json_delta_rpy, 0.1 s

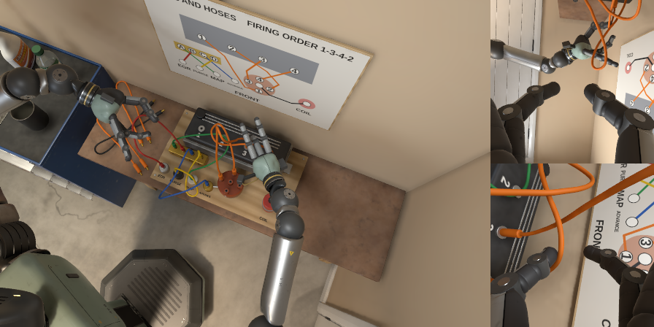R 747 2 286, 37 86 -34, 13 32 94, 29, tips 0 -26 146, 23 101 131, 0 21 146, -23 103 129. L 545 196 446, 34 -84 -42, 93 38 -1, 27, tips 0 23 145, 23 -100 132, 0 -22 146, -23 -102 130. Base. Camera 459 -249 1309, 21 21 -96, 70 -72 0

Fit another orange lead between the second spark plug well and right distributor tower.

{"right": {"position": {"x": -0.3, "y": 0.7, "z": 1.0}, "grip": 0.11, "thumb": {"thumb_x": 0.0, "thumb_y": 1.1, "thumb_z": 0.1}}, "left": {"position": {"x": -0.3, "y": 0.0, "z": 0.1}}}
